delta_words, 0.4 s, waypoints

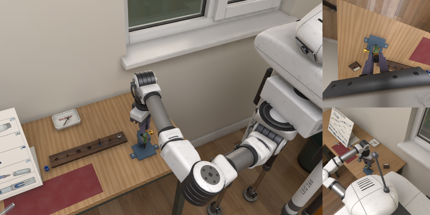R -23 783 674, 0 100 -1, -53 0 -85, 16. Base. Camera 931, 4 71 71, 100 -5 0

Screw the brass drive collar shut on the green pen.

R cw 18 open 24 B500500500
